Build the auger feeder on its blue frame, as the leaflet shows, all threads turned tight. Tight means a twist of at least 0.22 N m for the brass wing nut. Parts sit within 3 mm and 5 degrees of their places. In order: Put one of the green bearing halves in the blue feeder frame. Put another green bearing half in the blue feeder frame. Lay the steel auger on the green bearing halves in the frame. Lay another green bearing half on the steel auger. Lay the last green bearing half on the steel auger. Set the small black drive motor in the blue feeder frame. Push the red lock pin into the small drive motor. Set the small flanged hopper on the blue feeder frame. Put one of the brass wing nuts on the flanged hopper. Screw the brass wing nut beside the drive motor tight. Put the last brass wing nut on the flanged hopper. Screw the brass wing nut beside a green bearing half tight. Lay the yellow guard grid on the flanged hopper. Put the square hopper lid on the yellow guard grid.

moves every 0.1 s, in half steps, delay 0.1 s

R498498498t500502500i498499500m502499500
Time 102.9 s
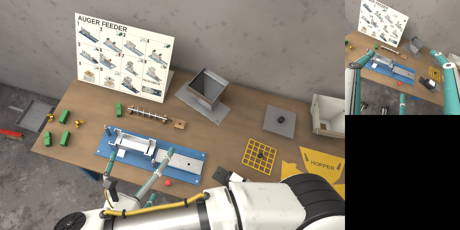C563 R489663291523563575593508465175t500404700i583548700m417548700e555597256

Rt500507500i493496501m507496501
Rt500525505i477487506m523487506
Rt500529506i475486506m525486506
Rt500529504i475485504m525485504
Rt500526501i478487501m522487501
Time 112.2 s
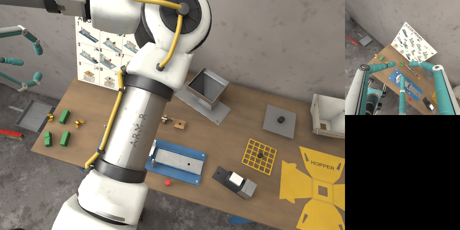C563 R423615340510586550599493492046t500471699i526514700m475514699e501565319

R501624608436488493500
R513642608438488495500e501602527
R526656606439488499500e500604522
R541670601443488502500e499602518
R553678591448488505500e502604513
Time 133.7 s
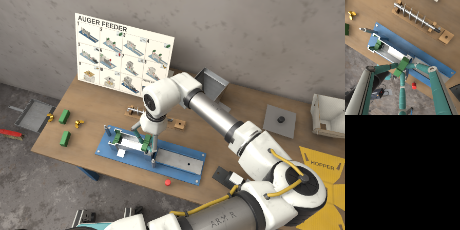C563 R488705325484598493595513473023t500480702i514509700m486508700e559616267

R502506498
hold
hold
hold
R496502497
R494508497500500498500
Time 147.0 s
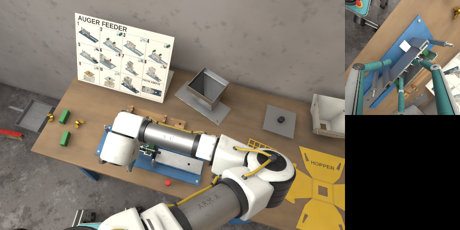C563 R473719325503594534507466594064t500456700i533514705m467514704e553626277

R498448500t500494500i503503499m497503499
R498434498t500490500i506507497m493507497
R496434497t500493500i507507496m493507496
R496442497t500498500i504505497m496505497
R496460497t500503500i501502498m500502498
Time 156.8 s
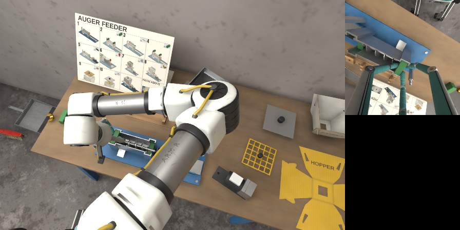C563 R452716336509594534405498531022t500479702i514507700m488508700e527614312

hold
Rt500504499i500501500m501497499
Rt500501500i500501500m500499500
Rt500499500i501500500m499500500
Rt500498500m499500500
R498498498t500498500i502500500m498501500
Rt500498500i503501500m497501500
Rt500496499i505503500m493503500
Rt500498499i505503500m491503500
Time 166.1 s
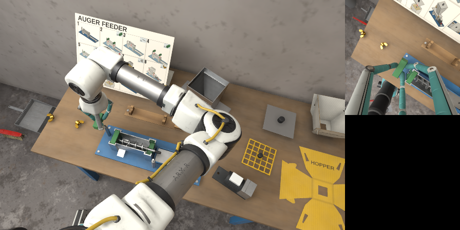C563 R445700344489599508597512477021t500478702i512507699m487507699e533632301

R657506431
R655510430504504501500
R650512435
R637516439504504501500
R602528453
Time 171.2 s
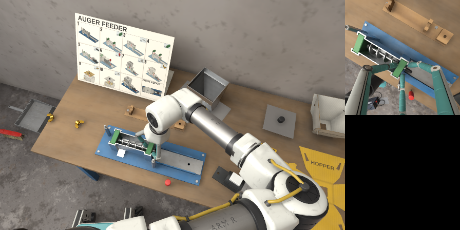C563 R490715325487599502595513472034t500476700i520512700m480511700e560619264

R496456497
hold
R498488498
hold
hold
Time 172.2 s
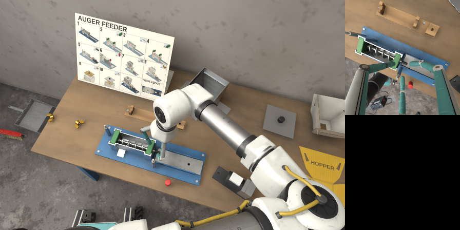C563 R497707322487599499589512455054t500466700i529516700m471516700e562613258

R644500434472598497500t500484500i515509500m485509500
R650500433470602495500t500486500i513508500m487508500
R652500432471602493500
R654500432469604490500e501446435
R654502432470604488500e499458447
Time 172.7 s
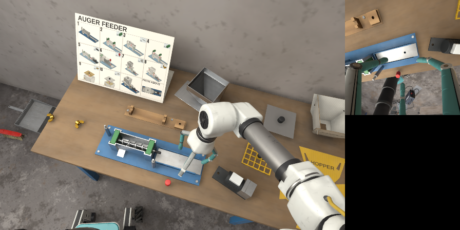C563 R526707309485598489542497409099t500444700i548528700m452528700e566599242

R654502432470602486500
R652500432470600485500
R646502433471596483500
R635502437471590483500
R608508450477572484500
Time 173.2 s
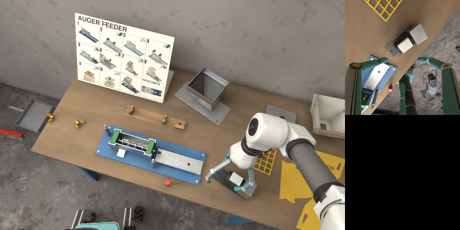C563 R556708295483597480474476406100t500444700i548528700m451528700e565591233

R578516463482552487500
R545514478489530492500
hold
R505502495498506498500
hold
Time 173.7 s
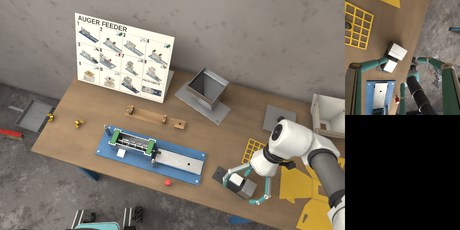C563 R569710289482595475446470421100t500444700i548528700m451528700e565591233

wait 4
R498496500
hold
hold
R496496499t500492500i493496500m507496500
Ri495497501m505497501
Rt500492500i495497501m505497501
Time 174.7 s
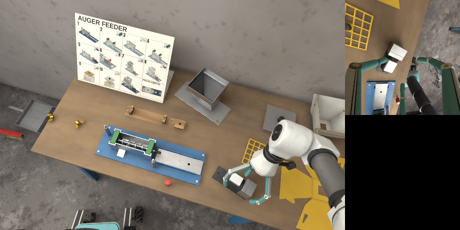C563 R569710289483595475446470422099t500442700i547528700m453528700e565591234

Rt500495500i496497501m504497501
Ri495497500m505497500
Ri495497500m505497500
Ri495497500m505497500
Ri496497500m504498500
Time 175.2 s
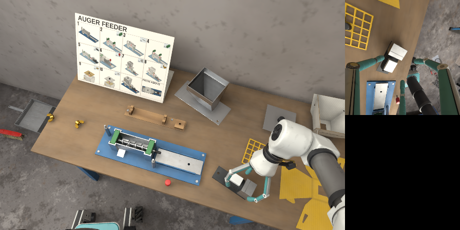C563 R569710289483595475446470422092t500433700i539522701m461522701e565591234

Ri496497500m504498500
Ri496498500m504498500
Ri496498501m504498501
Ri496498501m504498501
Ri496498500m504497500
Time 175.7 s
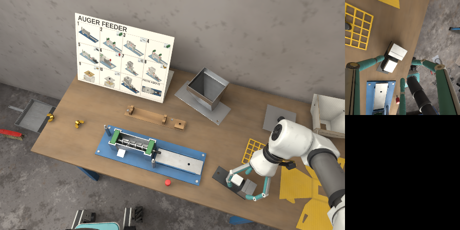C563 R569710289483595475446470422082t500433700i532518701m468519701e565591234

Ri495497500m505497500
R498502498i483490499m517490499
R494518497i483490499m517490499
R493540495i484491498m516490498
R493560495
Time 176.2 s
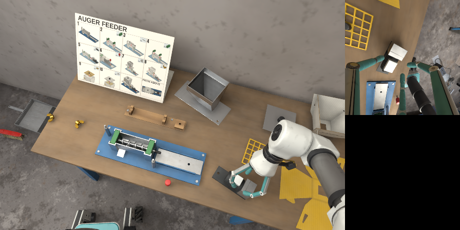C563 R569711289483595476446470422057t500433700i516509701m484509701e565591234

R495570495
R498564500
R502550502m501500500
R502530502
R500514502502498498500
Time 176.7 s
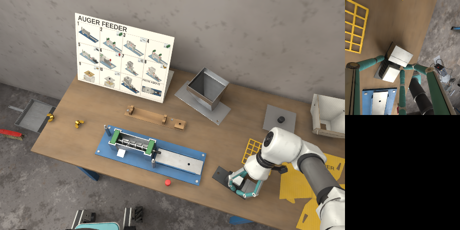C563 R569723289483595475446470422045t500433700i508505700m492504700e566597239

hold
Ri499499500
R498496498500500500500i499498500
Ri499497500
Ri499497499
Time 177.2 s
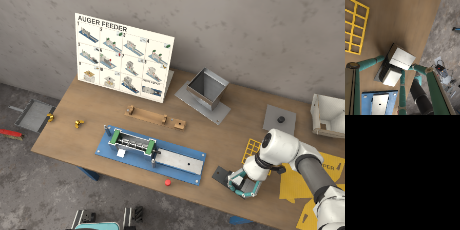C563 R569725289483596476446470421044t500433700i507505700m492504700e566598239

Rt500501500i497498500m502499500
Rt500503500i495497500m504498500
Rm504498500
Rt500503500m504498500
Rt500503499
Rt500503499
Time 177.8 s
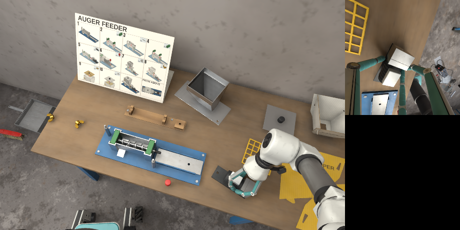C563 R569725289483595476446470421038t500436700i505503701m494503701e566598239

Rt500504500
Rt500506500
hold
Rt500501500i496498498m504499498
Rt500517499i478487489m523488489
Rt500535495i460477474m540477474
Rt500548490i448471461m552471461
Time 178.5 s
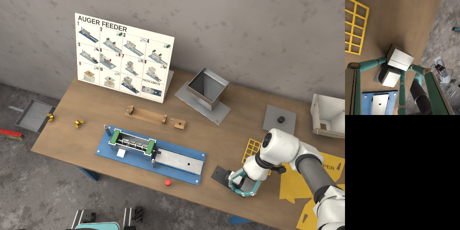C563 R569725289483595476446470421032t500443699i504502700m495501700e566598239

Ri449471461m551472462
Rt500547491i448470461m552471462
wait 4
R498492498
hold
hold
R496468499502498500500
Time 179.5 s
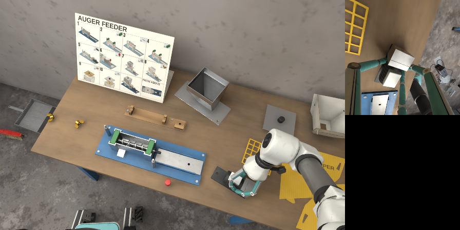C563 R569726289483595475446470421028t500446699i503502700m497501699e566598239

R493448503504492501500
R480440509512470502500
R465442516521448506500
R454456520527428509500e498482475
R447464525531418510500
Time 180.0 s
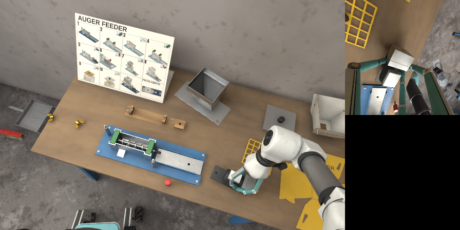C563 R567719290484596477457473414028t500445699i503501700m497501699e566594236

R445474525529412507500
R444476527531410506500
R442476526530408503500
R442476526530408501500t500547490
R442476526529408499500
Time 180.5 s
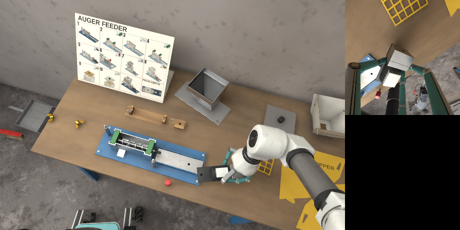C563 R558715297489599489514490401028t500446699i503502700m497501699e565590232

R443476524527408499500
R440478526525406496500
R443478524525406494500
R442478526524406490500
R443476524522408490500e499504496
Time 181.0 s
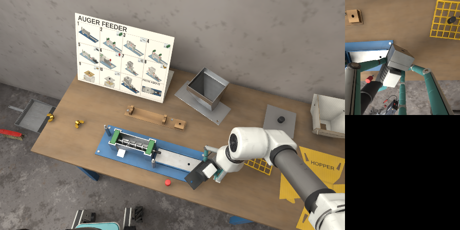C563 R547712303495600501570505429028t500446698i503502700m497502699e565588230

R440476526521408487500
R441478524521408485500
R443478524519408483500
R443478524518408481500
R440478526516408478500
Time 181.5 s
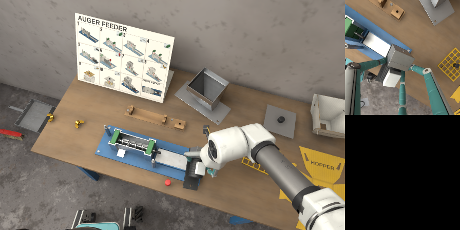C563 R537709309500599513599502485028t500446698i503502700m497502700e565588230

R440478526516408477500
R441480524515408474500
R443478524513410472500
R443480524512410470500
R443480524510412467500
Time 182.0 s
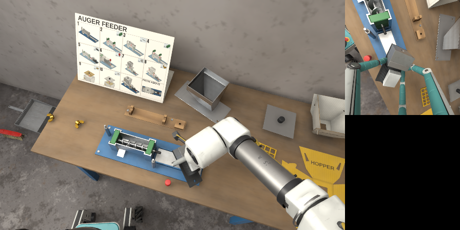C563 R527706315505597525588484545028t500446698i503502700m497502700e565590233

R443480524511412463500
R443484524509416463500
R449506521508426467500
R459532515505442472500
R474550508503462482500
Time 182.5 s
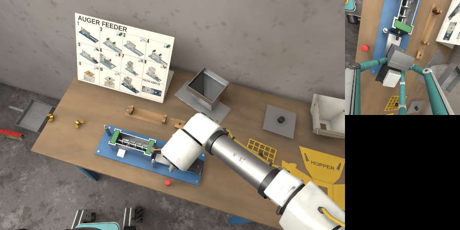C563 R517705321510593536543463583028t500446698i503502700m497501699e566596240

R484554501500480490500
R492538499
hold
hold
hold
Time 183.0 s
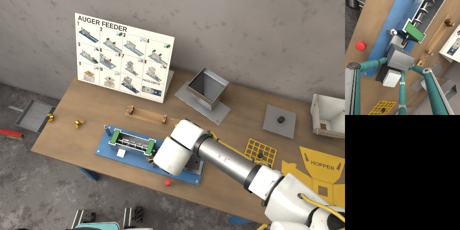C563 R514714323511591539525459588028t500446698i503502700m497501699e565603246

hold
hold
hold
R497494495
R497496495
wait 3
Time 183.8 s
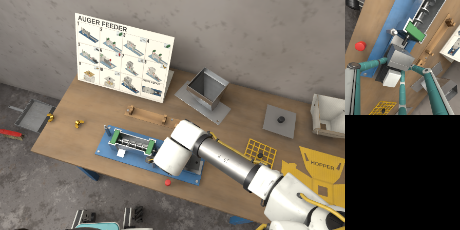C563 R514715323511591539525459588028t500446698i503502700m497501699e565603246

hold
R494500497499504496500
R492506499499508494500
R488510500499512492500
R490512500499514492500
R490512498
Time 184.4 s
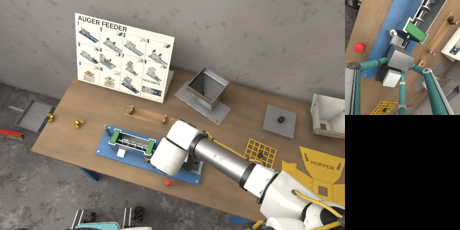C563 R514716323514591539527459587028t500446698i503502700m497501699e565606248

R495512495499506496500
R496506491
R496502489496500499500
R497500495489500502500
R499502504483500505500
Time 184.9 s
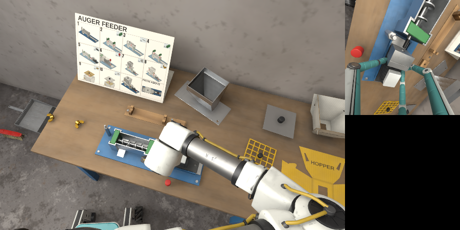C563 R513720323519591538530458586028t500446698i503502700m497501699e564611251

R499504508481500507500
R499502508483500505500
R499498506487500504500
hold
hold
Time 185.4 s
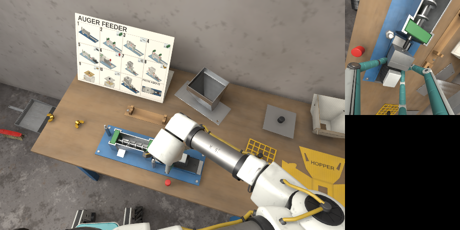C563 R513722324516595528531468590028t500446698i503502700m497501699e564612253

R496492497
hold
hold
R488492500
R481492503
R473492503
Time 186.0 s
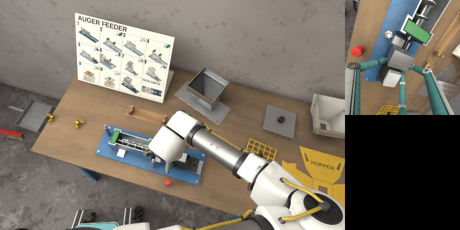C563 R513722324515595527531469590028t500446698i503502700m497501699e563613254

R471492505
R469492505
R471492503
R477492502
hold
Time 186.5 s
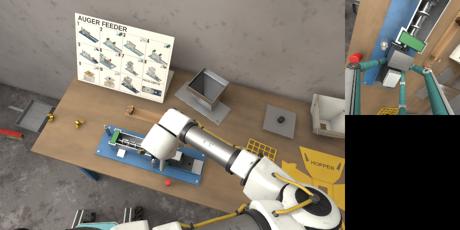C563 R508722326515595527531469590028t500446698i503502700m497501699e562616257

hold
hold
R496498497500500500500t500536494i458476473m541477473
Rt500512499i485491493m515491493
R496496497t500499500i501500500m500500501
Rt500499500i501500500m499500500
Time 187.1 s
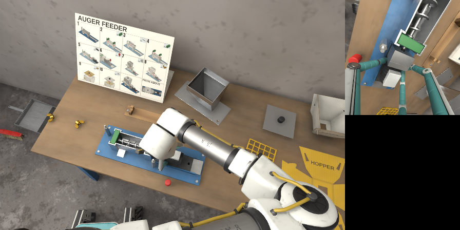C563 R507722326516595527531469590029t500445698i503502700m497502700e562617258

Rt500499500i501500499m499501499
Rt500499500i501500499m499500499
Rt500496500i505502499m495503499
Rt500490500i516508499m485509499
Rt500487501i528515498m475514499
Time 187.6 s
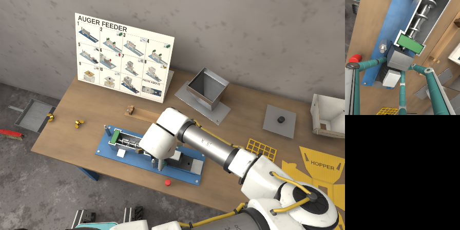C563 R507721326515595527531469590038t500441698i507505700m493504700e562617258

Rt500485501i531517499m472516500
Rt500485501i528516500m471516500
Rt500485500i522513501m476514500
Rt500492500i512508501
Rt500499500
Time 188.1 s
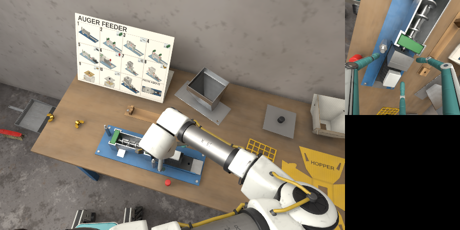C563 R507721326515595527531469590117t500416700i549528699m452527700e562617258

Rt500503500
Rt500504500
Rt500504500
Rt500504500
Rt500504500
Rt500504500
Rt500504500
Rt500504500
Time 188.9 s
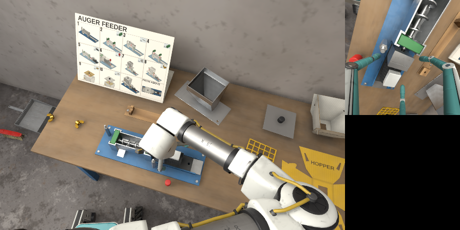C563 R507722326515595527531469590122t500423699i554531700m446531699e562617258

Rt500504500
Rt500505500
Rt500505500
Rt500504500
Rt500504500
Rt500504500
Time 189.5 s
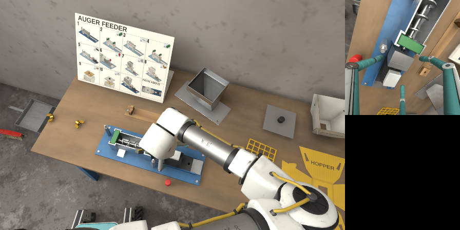C563 R507721326515595527531469590116t500431699i554531700m446531699e562617258

Rt500504500
Rt500504500
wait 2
R496494497
R496484497
R498470498
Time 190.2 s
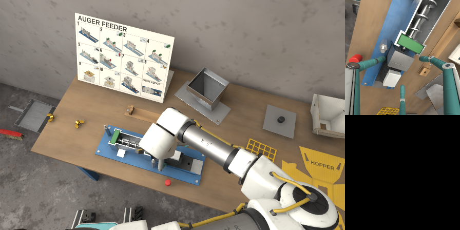C563 R507721326515595527531469590112t500437699i554531700m446531699e562617258

R498454498
R498442500
R498440498
R498446498
R498464498
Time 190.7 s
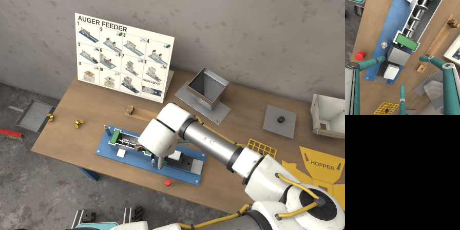C563 R507713326515595527531469590112t500437699i554531700m446531699e563614256

R496480497
hold
hold
hold
R497478493t500503500i498499500m503498500
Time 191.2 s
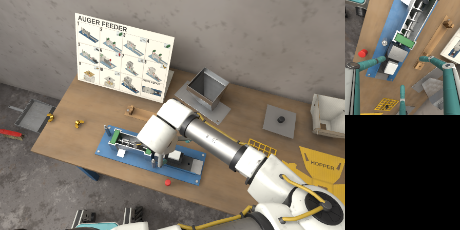C563 R507709326515595527531469590112t500437699i554531700m446531699e563612256

R497460481496498501500t500509500i494496500m508495500
R497456449487492506500t500512500i491494500m511494500
R497466412476488510500t500512500i490494500m511494500
R496480377465484514500t500512500i490494500m511494500
R496496363462482518500t500512500i490494500m510494500
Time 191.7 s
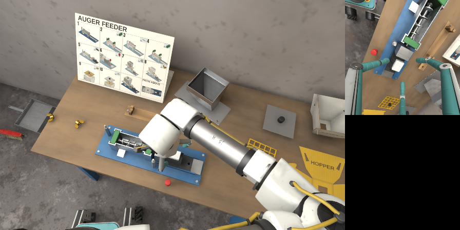C563 R507704317512597520528477593085t500452699i543525700m459524699e564607251

R494526377464482518500t500512500i490494500m510494500
R495556404473486515500t500512500i489494500m510494500
R494570440482492509500t500512500i489494500m510494500
R498566467t500504499i494497499m505497499
R497544483496498501500t500518495i477487493m522487493
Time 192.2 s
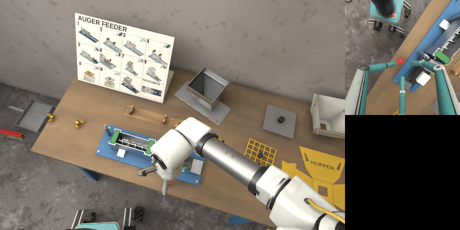C563 R505712296501600502520498598046t500472699i527515700m475515699e565599243

Rt500502500i497498500m502499500
R497508495t500513497i485491495m515492496
Rt500492503i509505503m491505504
hold
hold
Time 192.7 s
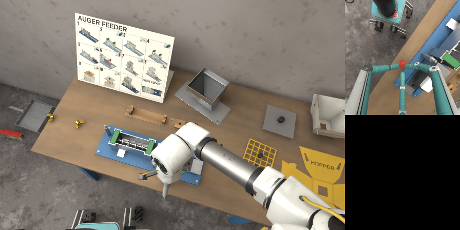C563 R505716295501600500519500598027t500478698i516509698m484509698e565602245

R498514500
R498530500
R498546500
R498550500
R496548499
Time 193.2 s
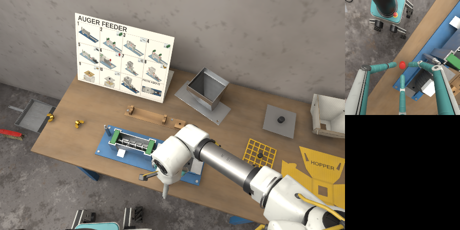C563 R506721295501600500519500598039t500473700i523513699m478513700e565604246

R496538497
R498524498
hold
hold
hold
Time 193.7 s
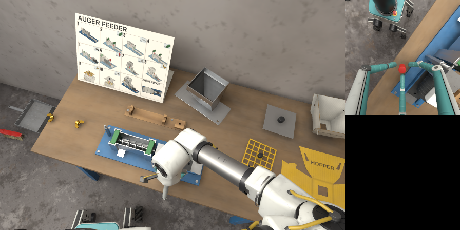C563 R506727295501600500519500598039t500473700i523513699m478513700e565608248

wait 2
Rt500503500i498499500m503498500
Rt500509500i493496500m505497500
Rt500511500i491495500
Rt500506500i496498500m505497500
Rm501499500
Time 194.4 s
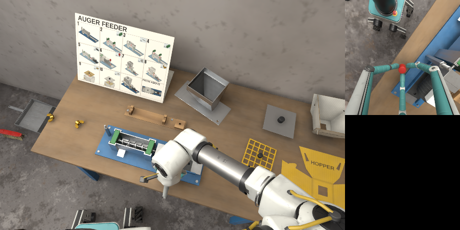C563 R506727295501600500519500598024t500483700i515509699m483510700e565608248

Rt500505498i495497498m507496498
Rt500501500i498499500m502499500
Rt500503499i498498499m503498499
Rt500506498i493496498m508495497
Rt500510497i489494496m512493496
